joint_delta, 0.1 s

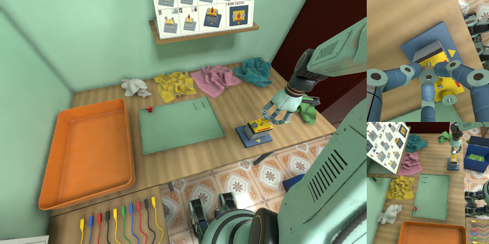R joints 34 10 112 6 49 -163, 337 -240 133, -1 -2 -100, -58 81 -1, 19, tips 0 -17 146, 16 9 146, -15 9 146. Torso joints 196. Base. Camera 47 197 633, 55 -10 -83, -18 -98 0

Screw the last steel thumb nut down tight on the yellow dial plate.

R498505504499490500486t500505498i493496496m506497497 B500500500
